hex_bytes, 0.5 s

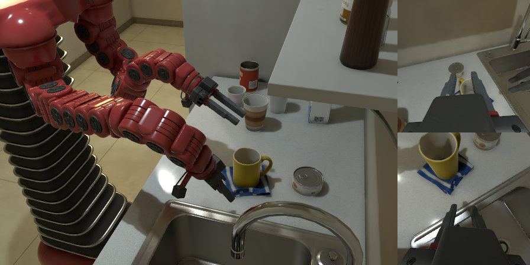R 41 710 703, 38 89 27, 58 0 -81, 29. L 84 585 868, 78 43 -46, -51 1 -86, 30. Camera 1703, -2 59 81, 100 4 0

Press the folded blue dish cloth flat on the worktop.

7F57F88008208087CBA338068037FF8018008009EA
